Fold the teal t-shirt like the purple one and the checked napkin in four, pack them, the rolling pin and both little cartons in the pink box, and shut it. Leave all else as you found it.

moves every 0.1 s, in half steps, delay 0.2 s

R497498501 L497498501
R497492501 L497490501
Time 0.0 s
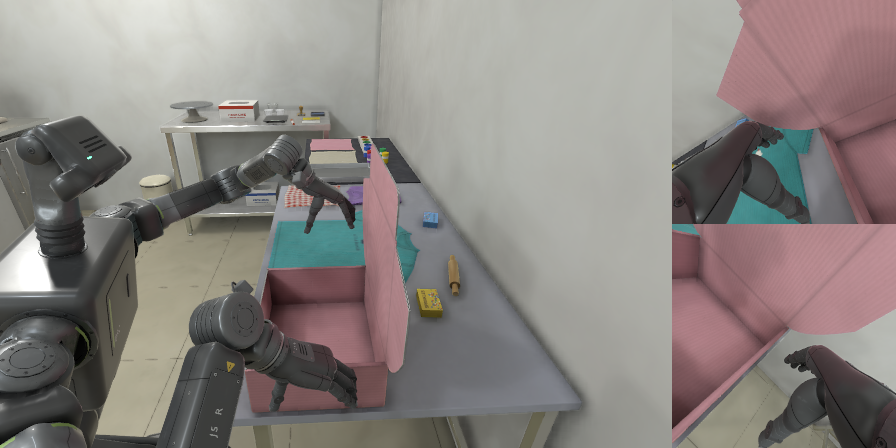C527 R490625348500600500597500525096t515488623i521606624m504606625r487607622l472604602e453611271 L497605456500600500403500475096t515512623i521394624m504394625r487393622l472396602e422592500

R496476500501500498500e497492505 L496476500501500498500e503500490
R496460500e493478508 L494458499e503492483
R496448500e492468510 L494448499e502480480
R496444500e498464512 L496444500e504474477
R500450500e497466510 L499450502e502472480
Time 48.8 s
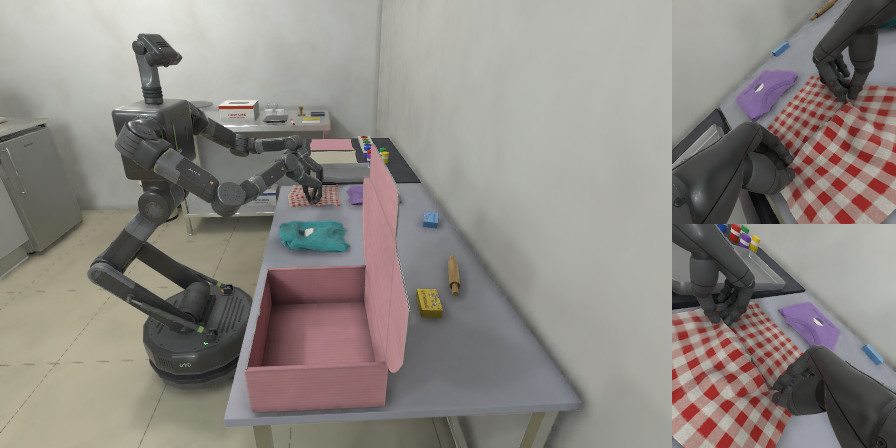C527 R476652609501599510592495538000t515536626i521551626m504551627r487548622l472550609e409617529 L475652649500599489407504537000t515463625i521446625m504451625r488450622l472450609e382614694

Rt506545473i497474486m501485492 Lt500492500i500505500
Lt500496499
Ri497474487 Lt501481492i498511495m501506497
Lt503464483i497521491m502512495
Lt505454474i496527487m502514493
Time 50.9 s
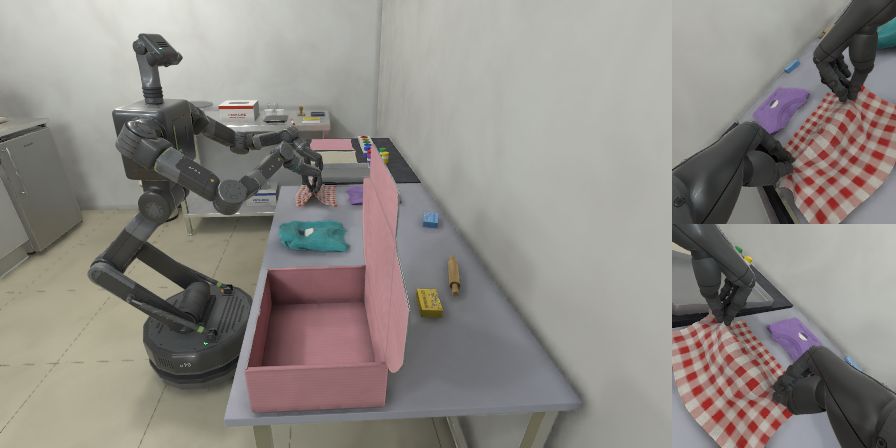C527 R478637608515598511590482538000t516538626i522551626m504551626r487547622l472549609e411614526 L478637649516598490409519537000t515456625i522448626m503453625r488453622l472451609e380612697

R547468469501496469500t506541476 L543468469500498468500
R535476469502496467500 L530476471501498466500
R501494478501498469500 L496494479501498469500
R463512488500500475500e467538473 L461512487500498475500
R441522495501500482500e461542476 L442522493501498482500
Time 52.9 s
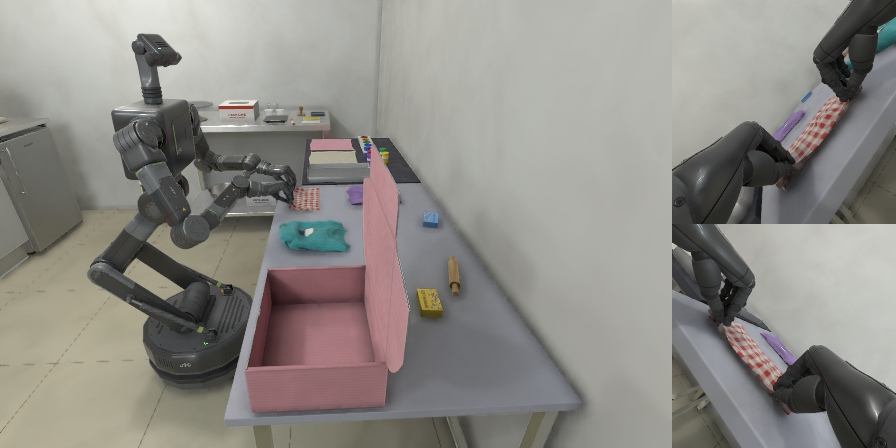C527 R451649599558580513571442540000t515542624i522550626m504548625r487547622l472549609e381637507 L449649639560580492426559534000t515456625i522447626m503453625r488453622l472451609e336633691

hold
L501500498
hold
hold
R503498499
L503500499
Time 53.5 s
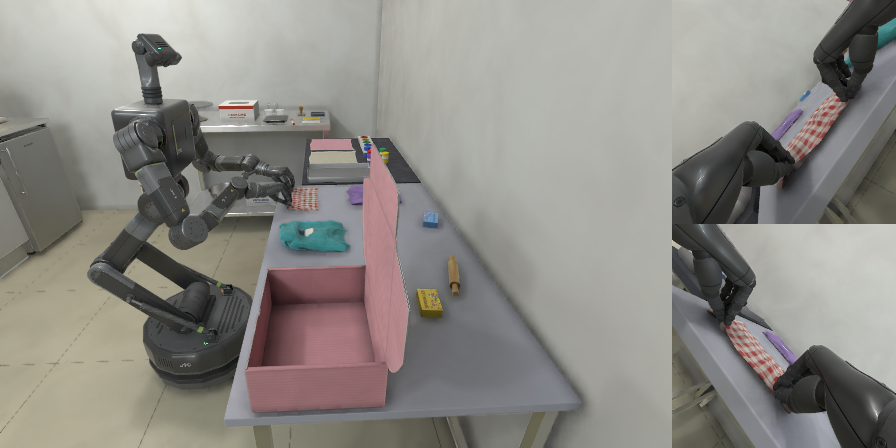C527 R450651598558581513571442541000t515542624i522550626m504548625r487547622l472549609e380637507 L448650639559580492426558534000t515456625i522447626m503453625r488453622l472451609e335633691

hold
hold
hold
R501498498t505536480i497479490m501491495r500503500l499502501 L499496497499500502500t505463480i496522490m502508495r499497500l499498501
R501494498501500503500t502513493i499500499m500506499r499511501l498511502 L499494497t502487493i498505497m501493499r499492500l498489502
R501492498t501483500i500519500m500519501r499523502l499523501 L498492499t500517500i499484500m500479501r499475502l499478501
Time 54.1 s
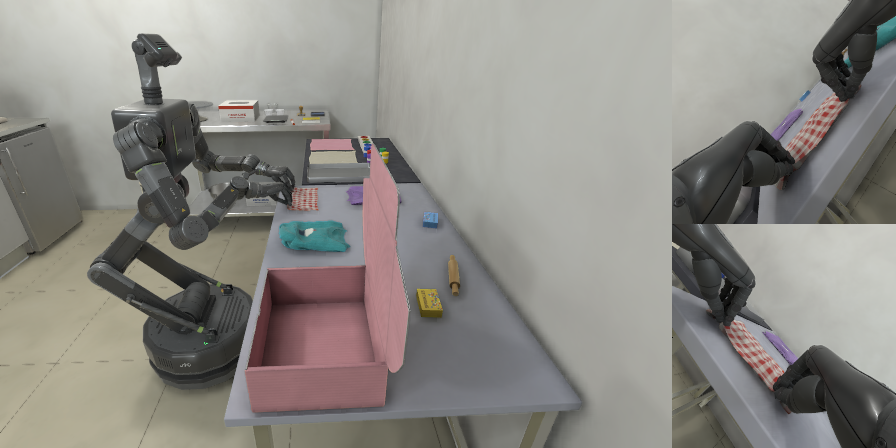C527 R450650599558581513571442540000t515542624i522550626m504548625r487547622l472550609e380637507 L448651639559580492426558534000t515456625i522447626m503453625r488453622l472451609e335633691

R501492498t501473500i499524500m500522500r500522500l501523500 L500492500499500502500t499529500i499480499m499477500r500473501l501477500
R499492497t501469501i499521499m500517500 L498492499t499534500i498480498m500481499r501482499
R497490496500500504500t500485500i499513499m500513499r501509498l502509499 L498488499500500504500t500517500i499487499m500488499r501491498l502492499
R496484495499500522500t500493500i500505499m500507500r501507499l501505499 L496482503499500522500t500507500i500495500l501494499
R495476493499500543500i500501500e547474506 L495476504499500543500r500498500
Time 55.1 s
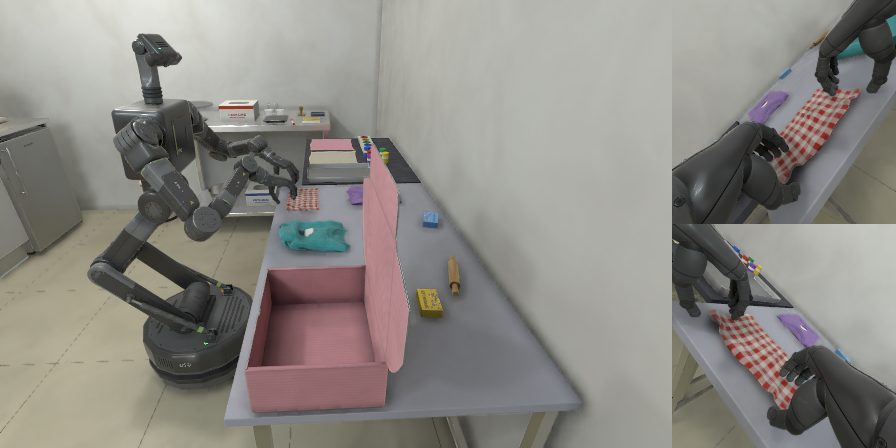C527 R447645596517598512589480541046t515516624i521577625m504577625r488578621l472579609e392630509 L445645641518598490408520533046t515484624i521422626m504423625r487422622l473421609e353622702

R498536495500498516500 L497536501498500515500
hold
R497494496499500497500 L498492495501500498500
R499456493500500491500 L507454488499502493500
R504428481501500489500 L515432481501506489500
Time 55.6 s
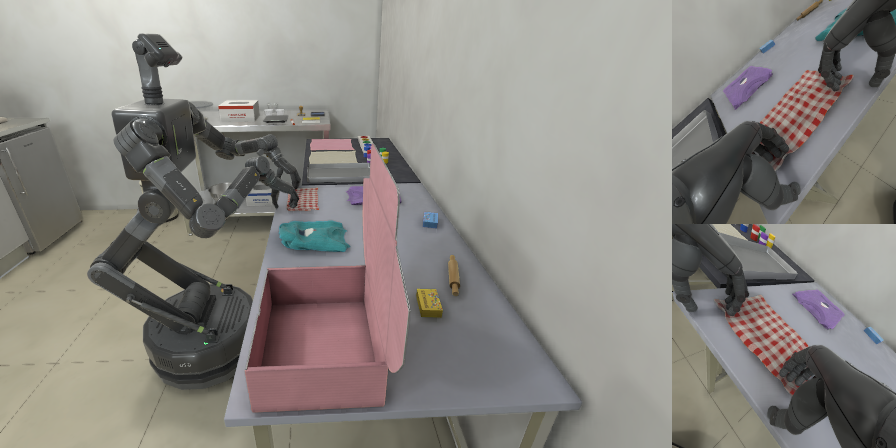C527 R446651595494599510591501541046t515516624i521577625m504577625r488578621l472579609e395628511 L444651642495599489406499533046t515484624i521422626m504423625r487422622l472420609e361620701

R506424453498500495500 L521438475503522490500
R506430423495498497500 L526454471505538496500
R508438408494496499500 L528464470505544498500
R507440405493496501500 L529468468505544498500
R505440404493498501500e500456431 L529468468506542497500
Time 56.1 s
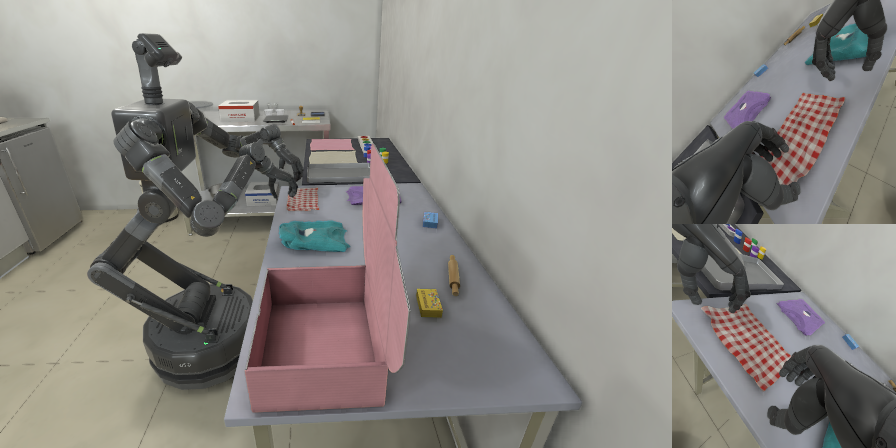C527 R448634583500600508591497542046t515516624i521577625m504577625r488578621l472579609e398623505 L449637637499600492414504551046t515484624i521422626m504423625r487422622l472420609e370617700

R504442406494498499500 L530468466506542497500
R505442404494496499500 L530468466506542497500
R505444409495496502500 L527470467505542498500
R504452427 L523474476504534497500
R501466448497500501500 L517480482503524499500
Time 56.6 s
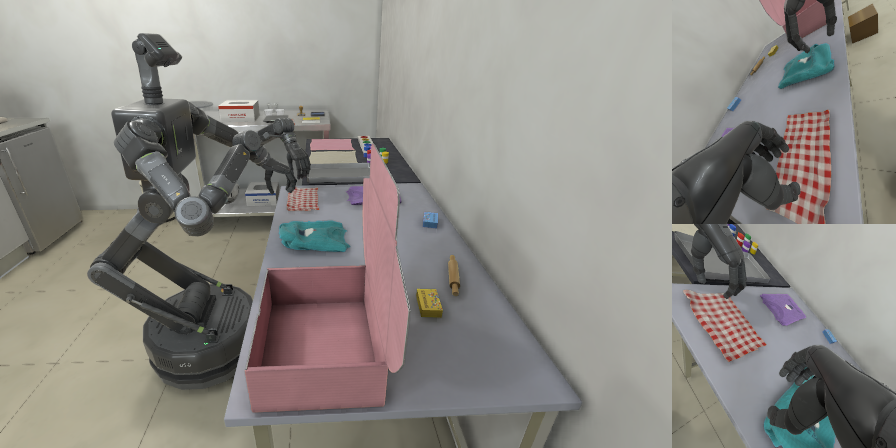C527 R450618557500600502589499545046t515516624i521577625m504577625r488578621l472579609e397612487 L458629629499600498441501581046t515484624i521422626m504423625r487422622l472420609e386612693

R498482474 L507488492503512499500
R498492492498500499500
L497498501
hold
hold
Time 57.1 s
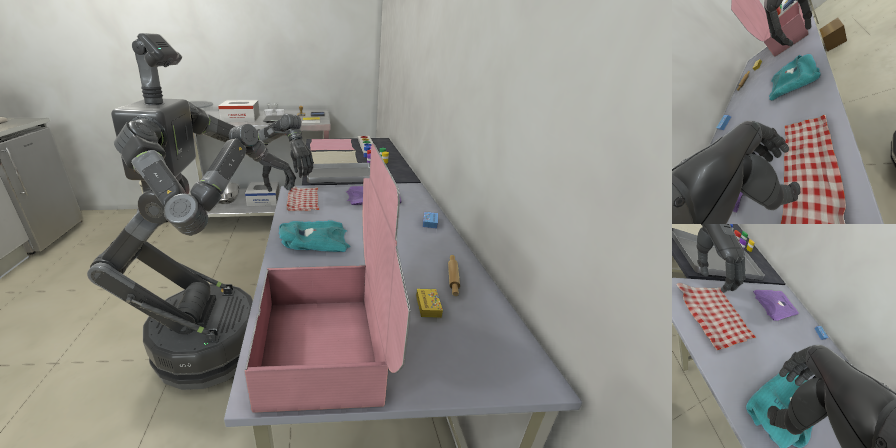C527 R450613548500600501589500546046t515516624i521577625m504577625r488578621l472579609e395607479 L461626625500600501454499589046t515484624i521422626m504423625r487422622l472420609e394608688

hold
L497498501
hold
R496498503
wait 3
L500512496498510499500
L502528488498524499500
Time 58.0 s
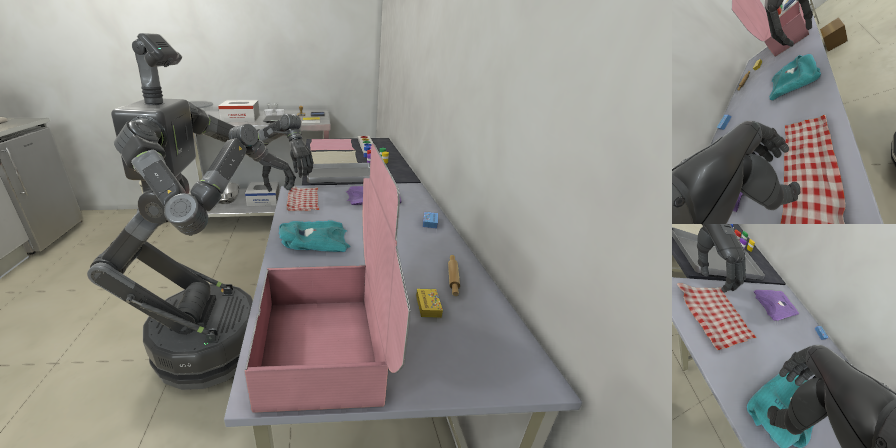C527 R450613548500600501589500546046t515516624i521577625m504577625r488578621l472579609e395607480 L461626625500600500454500589046t515484624i521422626m504423625r487422622l472420609e394608688

L505544480500536500500
L505550478500542500500
L505550478500542500500
L505548482498536499500
L502552488498522499500
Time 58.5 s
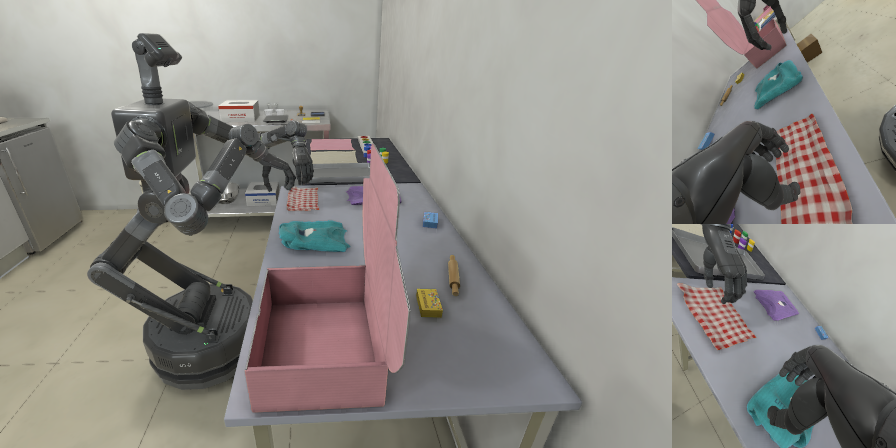C527 R450613548500600501589500545046t515516624i521577625m504577625r488578621l472579609e395607480 L462635622500600500476500597046t515484624i521422626m504423625r487422622l472420609e396610683

L498556495500508500500
L498548499
L500532500
L497522501
L497512501
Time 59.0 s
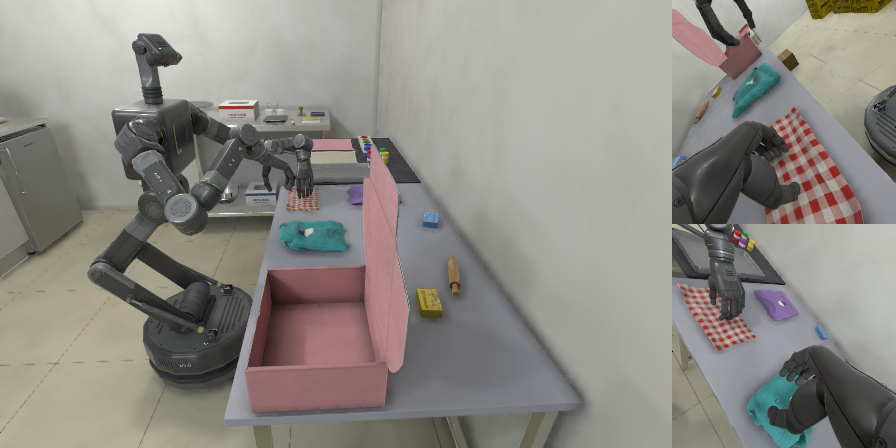C527 R450613548500600501589500546046t515516624i521577625m504577625r488578621l472579609e395607480 L463649619499600499494501600046t515484624i521422626m504423625r487422622l472420609e397613677

L499506502
hold
R500498500
hold
L497504501t500497500i499504499m500502500r500503500l500504500
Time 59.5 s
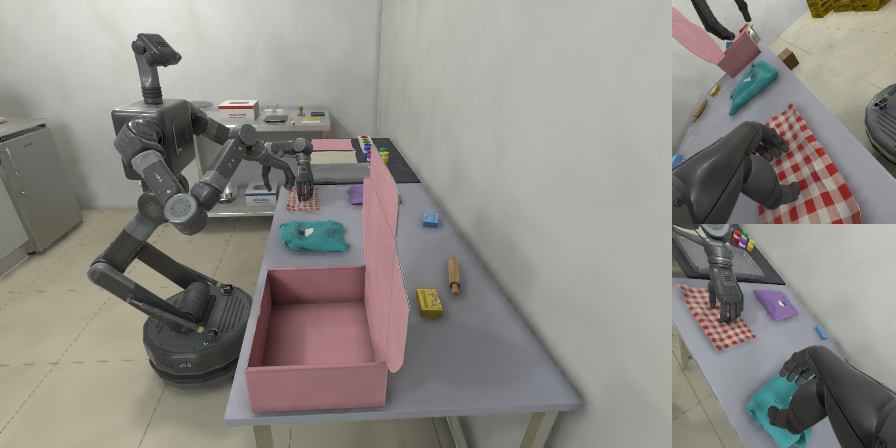C527 R450613548500600501589500545046t515516624i521577625m504577625r488578621l472579609e395607480 L463652619500600499494501600046t515484624i521423626m504423625r487422622l472420609e397614677

Lt500495500i499506499m500504500r500505500l500506500
Li500505500r500505500l500506500
Li500504500m500504500r500505500l500506500
Lt500496500i500504500m500504500r500505500l500505500
Lt500496500i500504500m500504500r500505500l500505500
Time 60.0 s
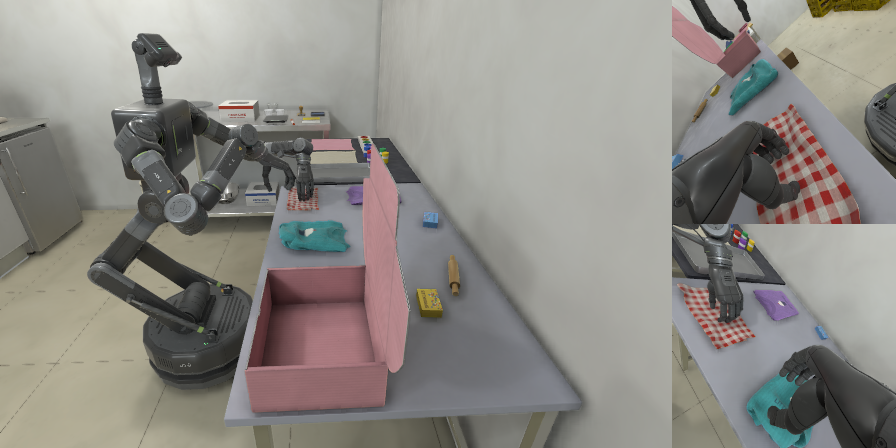C527 R450613548500600501589500546046t515516624i521577625m504577625r488578621l472579609e395607480 L463652619500600500494500600040t515482624i521427625m504426625r487427622l472426609e397614677

Lt500495500i500504500m500504500r500505500l500505500
Li500504500m500504500r500505500l500505500
Lt500495500i500504500m500504500r500505500l500505500
Lt500495500i500504500m500504500r500505500l500505500
Lt500495500i500504500m500504500r500505500l500505500
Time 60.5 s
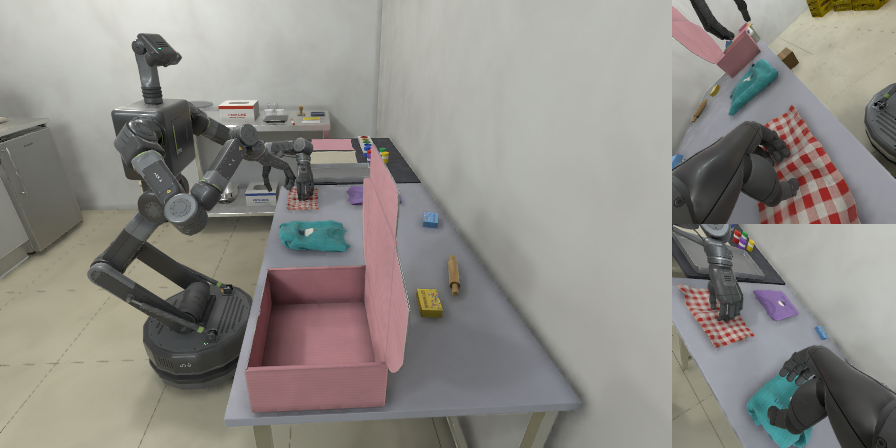C527 R450613548500600501589500546046t515516624i521577625m504577625r488578621l472579609e395607480 L463652619500600500494500600031t515478624i521433625m504432625r487434622l472434609e397614677

Lt500494500i500504500m500504500r500505500l500505500
Lt500494500i500504500m500504500r500505500l500505500
Lt500494500i500504500m500504500r500505500l500505500
Lt501494500i500505500m500504500r500505500l501505500
Lt501494500i500505500m500504500r500505500l501505500
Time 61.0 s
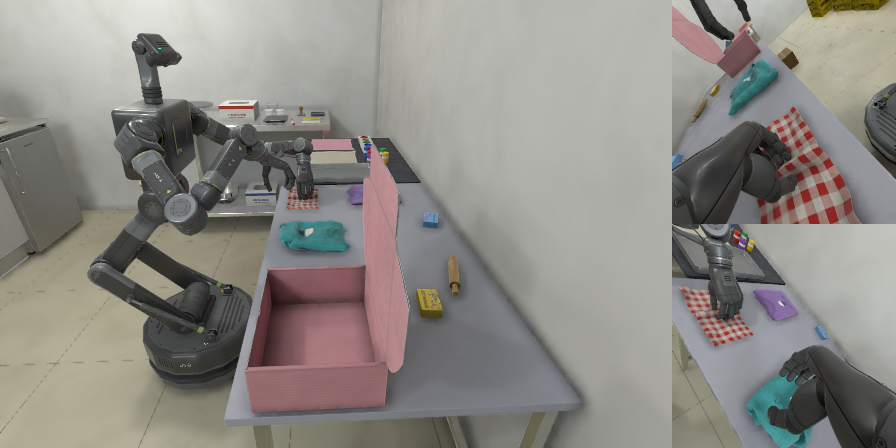C527 R450613548500600501589500546046t515516624i521577625m504577625r488578621l472579609e395607480 L463652619500600500494500600019t514472625i521439625m504438625r487442622l472442609e397614677

Lt500494500i500505500m500504500r500506500l500505500
Lt500494500i500505500m500504501r500506500l500504500
Lt500493500i500506500m500504501
Lt500492499i500506499m500505500
Lt500491499i500507498m500506499
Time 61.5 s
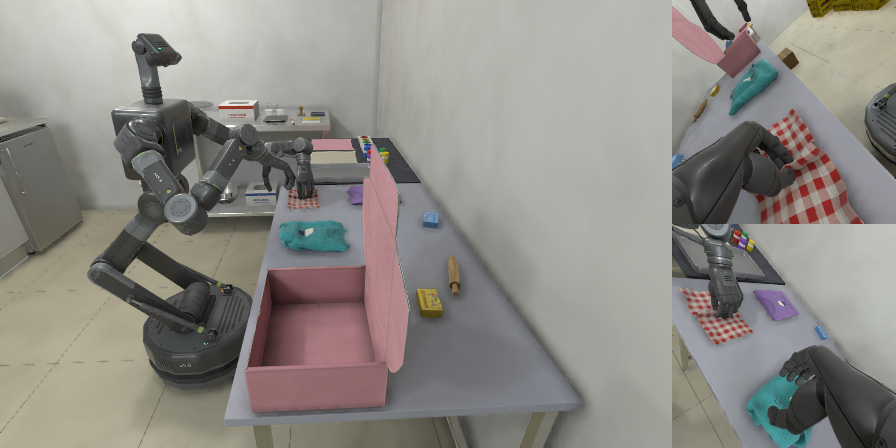C527 R450613548500600501589500546046t515516624i521577625m504577625r488578621l472579609e395607480 L463652619500600499494501600006t515466625i521445626m504444625r487451622l472450609e397614677

Lt500496499m500506499
Lt501488496m500503498
Lt503471488i498514494m500506496
Lt506458479i497521490m501510494
Lt507455475i498524488m501512494
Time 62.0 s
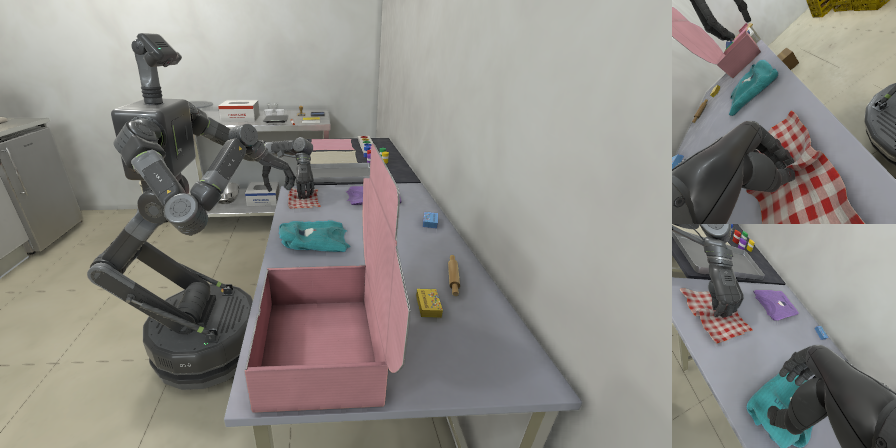C527 R450613548500600501589500546046t515516624i521577625m504577625r488578621l472579609e395607480 L463652619500600499494501600000t514464626i521448626m504449626r487453622l472451609e397614677

hold
hold
L497500501
L499470502i498525487m502513493
L499442502
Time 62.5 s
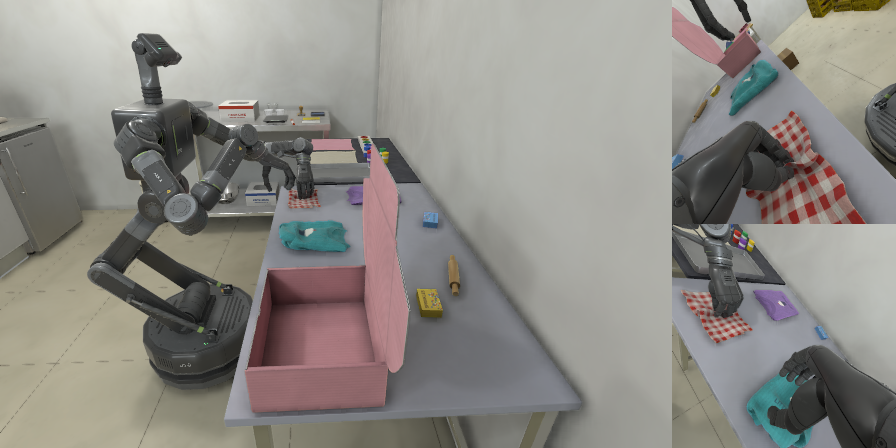C527 R450613548500600501589500546046t515516624i521577625m504577625r488578621l472579609e395607480 L463652619500600499494501600000t514461625i521448626m503448626r487453622l472451609e397614677

L497450501
hold
L497496501
hold
hold
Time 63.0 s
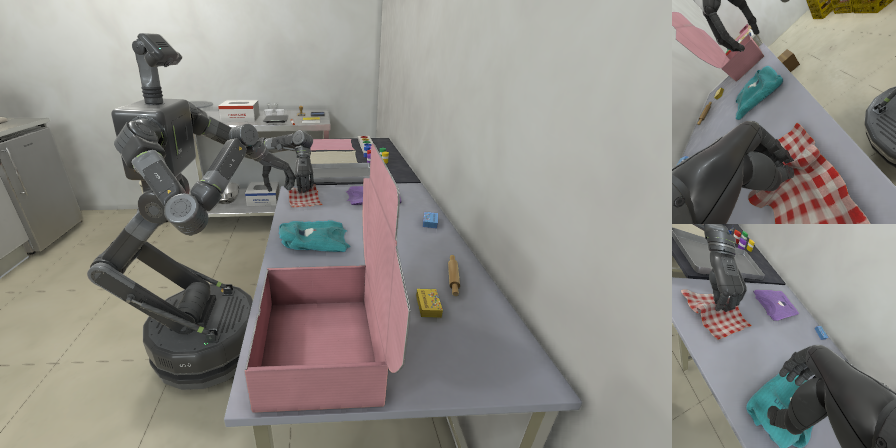C527 R450613548500600501589500546046t515516624i521577625m504577625r488578621l472579609e395607480 L463644619500600499494501600000t514461625i521448626m503448626r487453622l473451609e398612678

hold
L500472500500494500500
L500442500500486500500
L500416500501480498500
L498408499499474497500
L502424492496462495500
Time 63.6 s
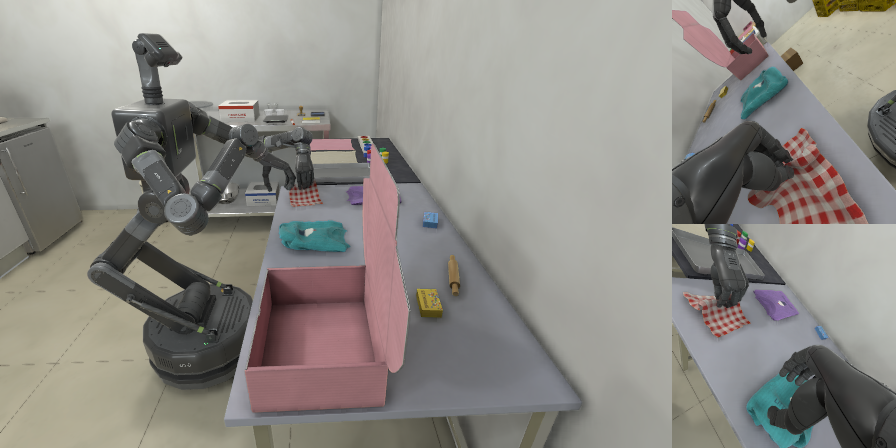C527 R450613548500600501589500546046t515516624i521577625m504577625r488578621l472579609e395607480 L463638619500600499489501599000t514461625i521448626m503448626r487453622l473451609e399610679

L505456487494452494500
L506476485493446492500
L508486486492442489500
L506494485491440488500
L507496483491440488500
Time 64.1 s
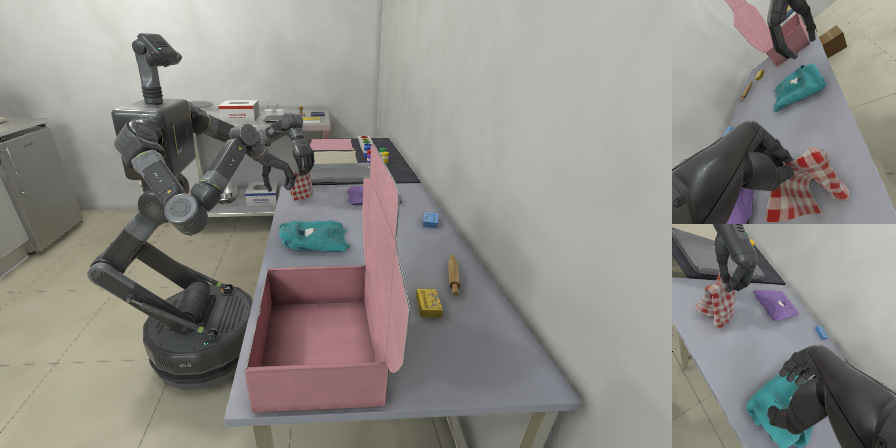C527 R450613548500600501589500546046t515516624i521577625m504577625r488578621l472579609e395607480 L465623616505600497453505588000t514461625i521448626m503448626r487453622l473451609e398608682

L508494482491440488500
L509494480491440488500
L506496481492440486500
L508498482492440486500
L507498483492440489500
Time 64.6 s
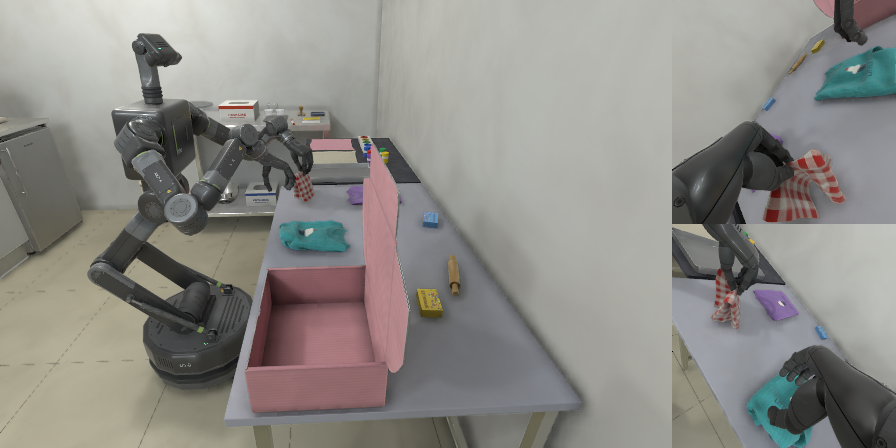C527 R450613548500600501589500545046t515516624i521577625m504577625r488578621l472579609e395607480 L468621612518598495415518550000t514461625i521447626m503448626r487453622l472451609e394615679

L503504486493442487500
L498516487495456476500
L490530490496474466500
L473540494500488463500e445542513
L460542498501496466500
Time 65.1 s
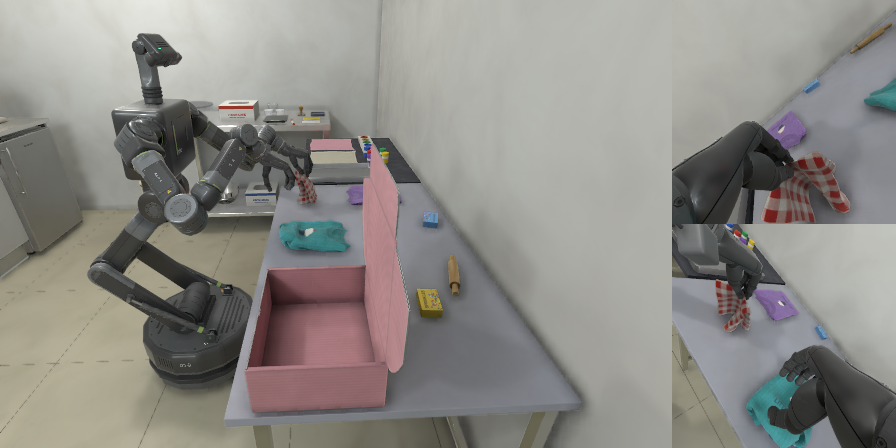C527 R450613548500600501589500545046t515516624i521577625m504577625r488578621l472579609e395607480 L470623607533594501406533501000t514460625i521447626m503448626r487453622l472451609e393624666

L448534499501500473500
L442528497500500479500
L441526499500500484500
L439526498501500487500e448518519
L439528498502500488500
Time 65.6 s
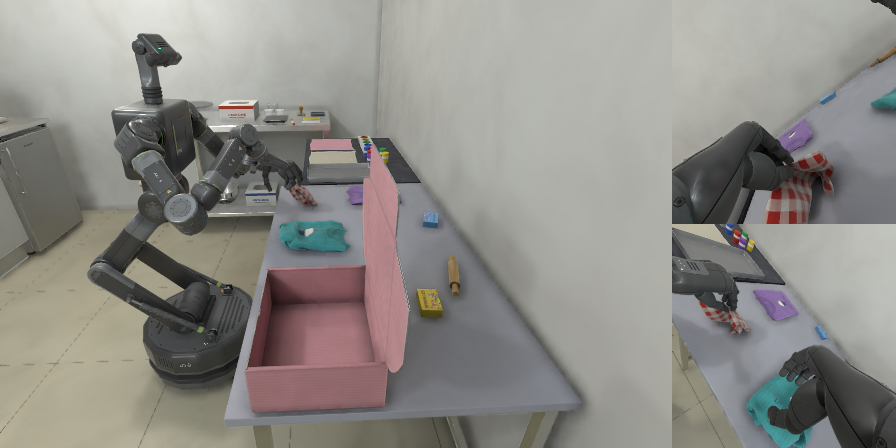C527 R450613548500600501589500545046t515516624i521577625m504577625r488578621l472579609e395607480 L460632606558582503419558496000t514460625i521447626m503449626r487453622l473451609e377634670

L441532499502500488500
L443534500501500489500
L444536498500500488500
L450536500499500490500e457508511
L457534499500500491500e466504511
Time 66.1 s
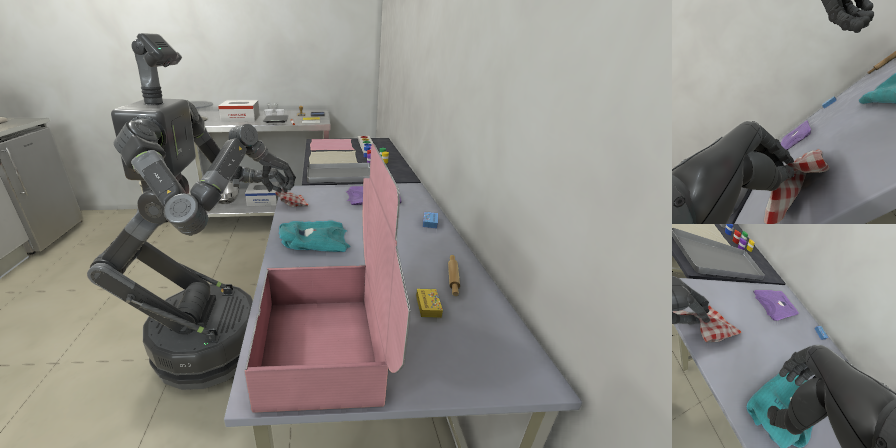C527 R450613548500600501589500546046t515516624i521577625m504577625r488578621l472579609e395607480 L444640605567574503426567497000t514460625i521447626m503449626r487453622l473451609e363639674

L463534500500500491500
L470532500501500494500
L479528500500500496500
L487518499
L493510501
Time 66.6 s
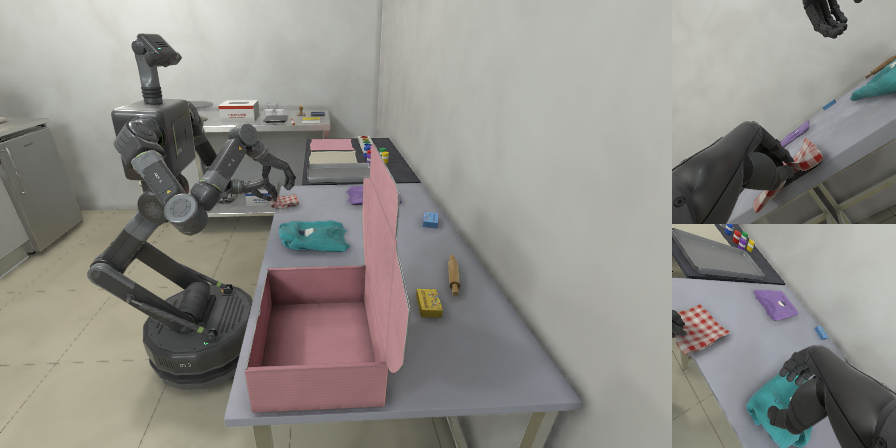C527 R450613548500600501589500546046t515516624i521577625m504577625r488578621l472579609e395607480 L433649605573568503432573497000t514460625i521447626m503449625r487453622l473451609e352640677

hold
hold
hold
L502498501501500498500
Rt500497500i500503500m500503500r500503500l500504500 Li497525488m502512494
Rt500494500i500506500m500506500r500506500l500505500 Lt504472486i499513494m502502497r499491501l497492502
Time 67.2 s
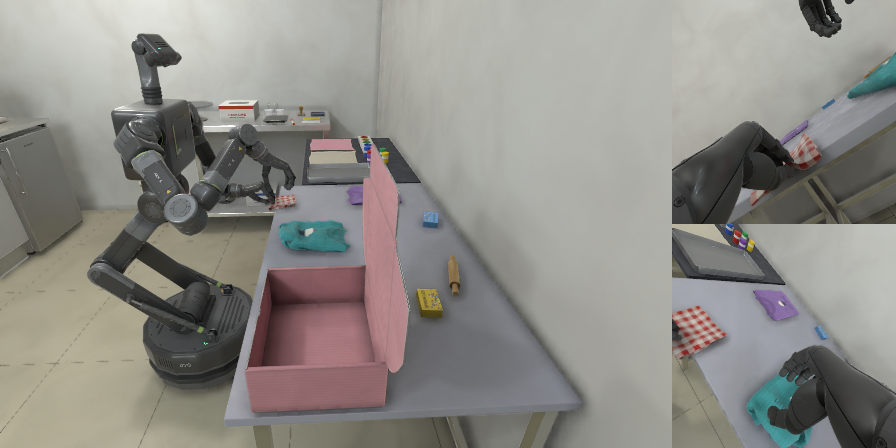C527 R450613548500600501589500546046t515516624i521577625m504577625r488578621l472579609e395607480 L431652605574567503433574497000t514460625i521447626m503449625r487453622l473451609e351641677

Rl500505500 L499498502t501504498i500486501m501484500r499480502l497480503
Rl500503500 Lt500529500i499472500m501475501r498469501l500468500
Lt500535501i499472499m501475500r500473499
Lt500526500m501483499r502485498
Lt500509499m501491499r502493498l502493499
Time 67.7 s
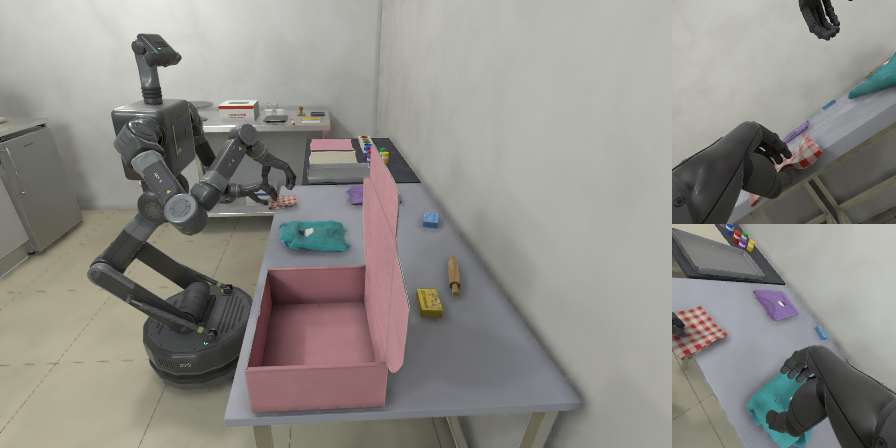C527 R450613548500600501589500546057t515511624i521583625m504583625r488583621l472586609e395607480 L431652605574567503433574498030t515474625i521428627m503430626r486427624l470425611e351641677

Li500499500l501496499
hold
hold
R499498502500498500500 L497498501
R498500503500494500500 L487498499499500502500
R497500505500488500500 L475494500499500506500
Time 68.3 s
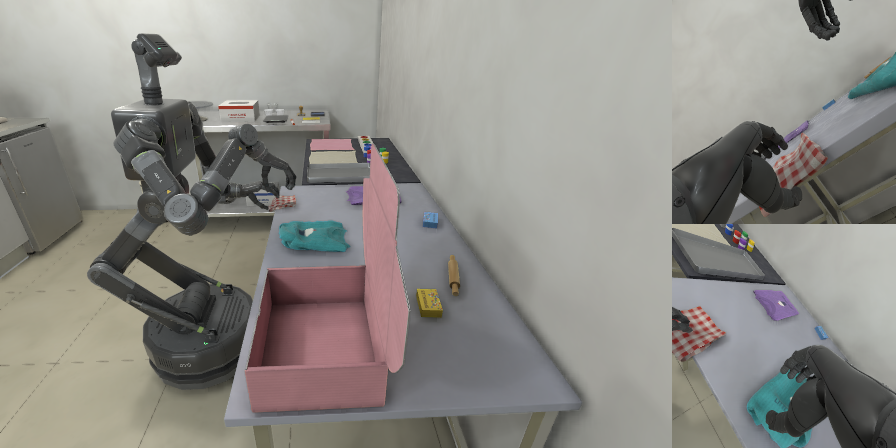C527 R450613548500600501589500546057t515511624i521583625m504583625r488583621l472586609e395607480 L431652605574567503433574498058t515490624i521417626m504417625r488416621l472414609e351641677

R496502507498482499500 L468480500500504516500
R495502509498476499500 L471462502502510526500
R494504510500474500500 L492446502502518538500e517492510
R497504510500474500500 L513434501501524544500e551490503
R498504508500478500500 L540432495504530541500
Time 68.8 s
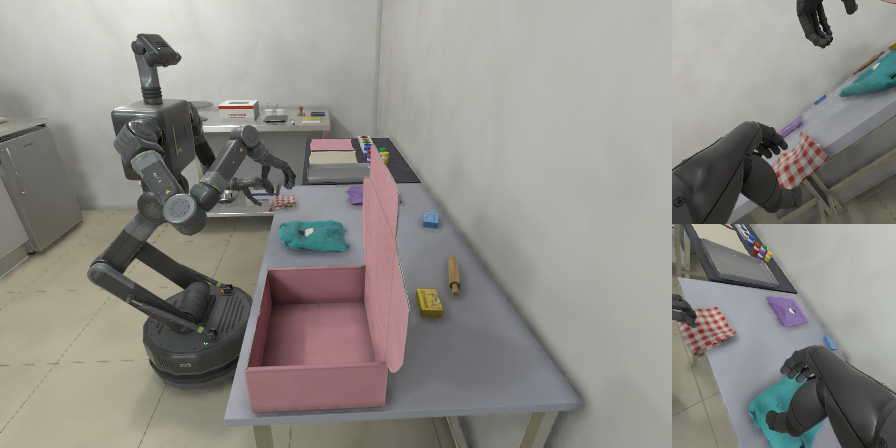C527 R449613549500600500581500559057t515511624i521583625m504583625r488583621l472586609e394607479 L425647605563577500423563501058t515490624i521417626m504417625r488416621l472414609e348640679

R498502508500482500500 L568438485511534538500
R499502506500484500500 L589444481515536536500
R499502506500484500500 L592450478514536533500
R497500505500484500500 L595450477514536533500
R494500506500484500500 L594450479514536533500
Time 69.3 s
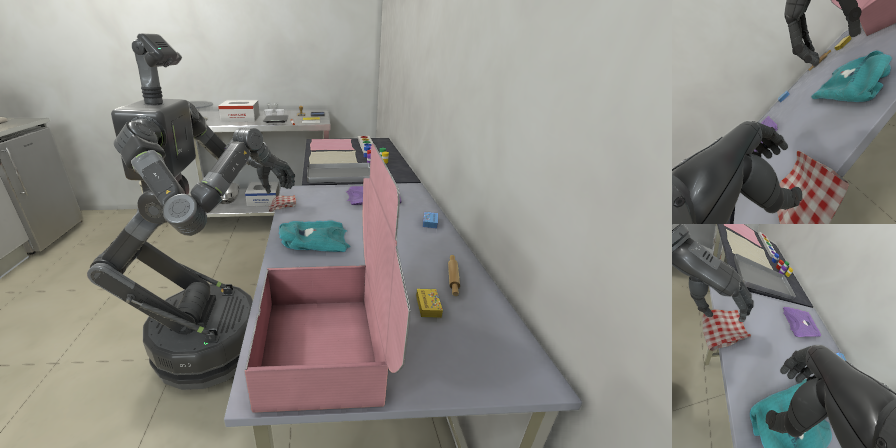C527 R448615551500600500568500573057t515511624i521583625m504583625r488583621l472586609e394607479 L440631601531595495410531530058t515490624i521417626m504417625r488416621l472414609e374633677

R494500506500484500500 L594450479513536530500
R494500506500484500500 L595450477513534530500
R495500504500486500500 L582456480510530526500
R495500504500490500500 L559468485507524520500
L534482492505514512500
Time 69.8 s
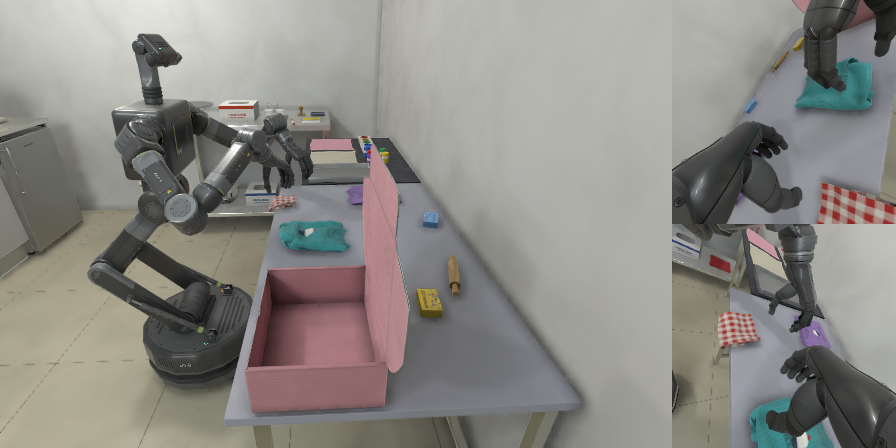C527 R447615552500600500557500582057t515511624i521583625m504583625r488583621l472586609e395607479 L465618595501600503420500561058t515490624i521417626m504417625r488416621l472414609e404612666

R496498503500498500500
hold
L496498503
hold
R499498502 L499498502
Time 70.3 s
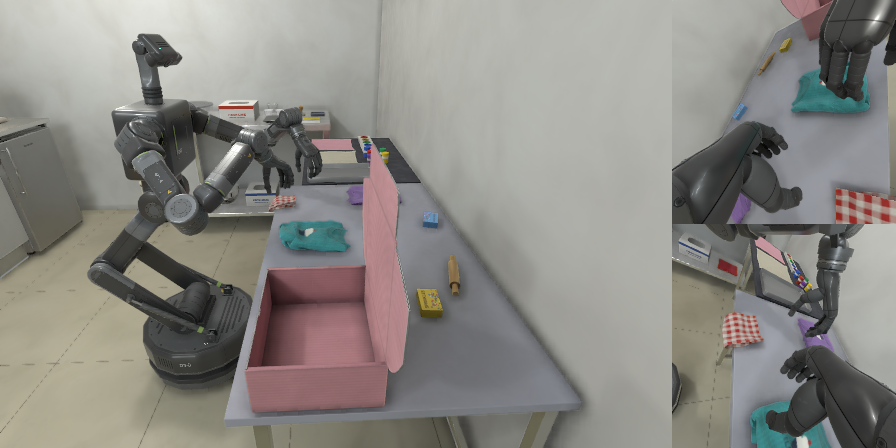C527 R447615553500600500553500585057t515511624i521583625m504583625r488583621l472586609e395607480 L471615594494600506426492567058t515490624i521417626m504417625r488416621l472414609e412602659

hold
R498496503 L498500503
hold
L498498503
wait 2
B500499500
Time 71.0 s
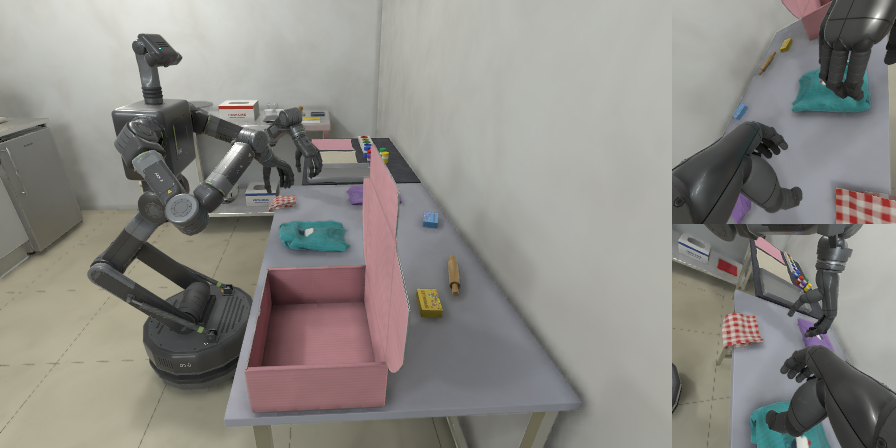C527 R447615553500600500553500584057t515511624i521583625m504583625r488583621l472586609e395607480 L471615594494600506426492567058t515490624i521417626m504417625r488416621l472414609e412603660

B503493500
B509482500
B515469501
B519459501
B523451501
B525445501
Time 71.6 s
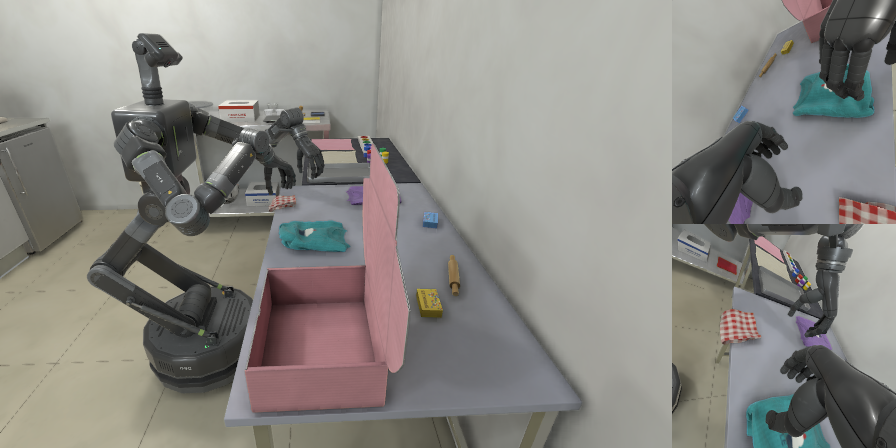C527 R450615548500600499553501585057t515511624i521583625m504583625r488583621l472586609e399607473 L474615589495600505426492567058t515490624i521417626m504417625r488416621l472414609e415603653

B526443501
B526444501
B525448500
B521455500
B517464501
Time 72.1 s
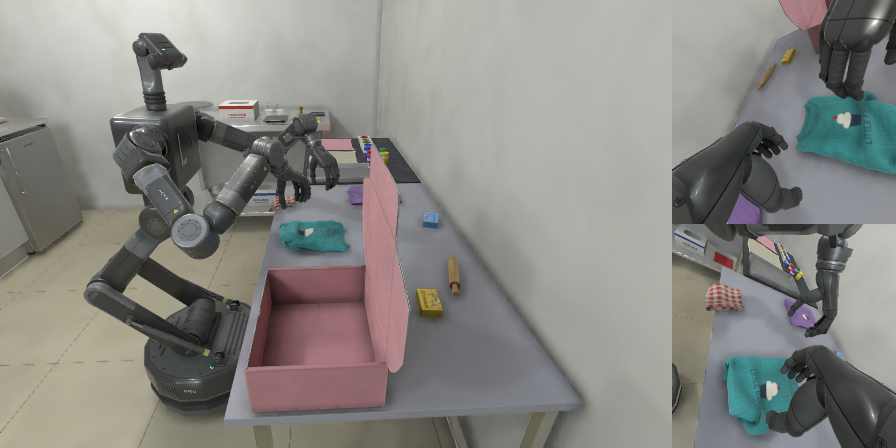C527 R466615518500600500553500585057t515510624i521583625m504583625r488583621l472586609e414607445 L489615559494600506426492567058t515490624i521417626m504417625r488416621l472414609e429603625

B512474501
B507486500
hold
hold
hold
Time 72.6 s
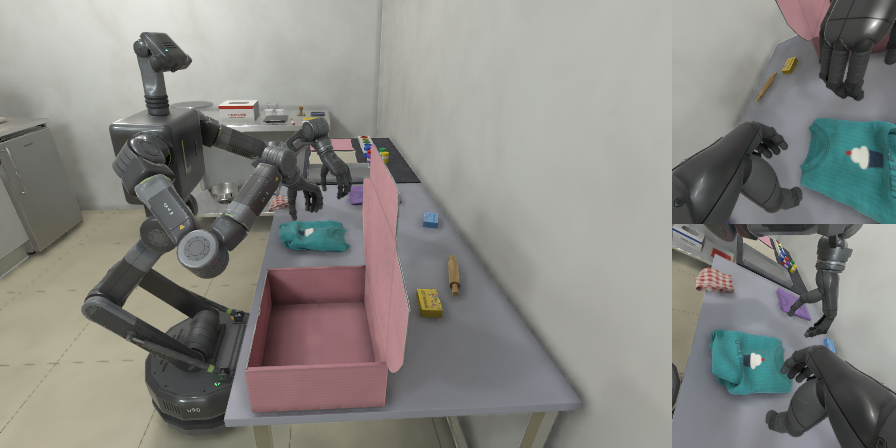C527 R475616501500600500553500585057t515510624i521583625m504583625r488583621l472586609e423607428 L498616542494600506426492567058t515490624i521417626m504417625r488416621l472414609e438603608

hold
hold
hold
hold
hold
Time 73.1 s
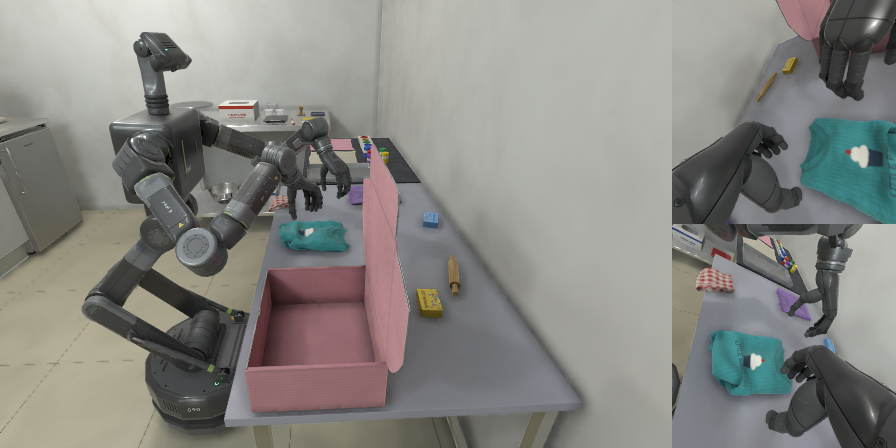C527 R474615502500600500553500585057t515510624i521583625m504583625r488583621l472586609e423607428 L498615543494600506426492567058t515490624i521417626m504417625r488416621l472414609e438603608

hold
R492508527498496499500 L494508506497506498500
R484520553496490500500 L491520509493512496500
R478528580495486502500 L486530513490518497500
R475534594495482502500 L485536515489524496500
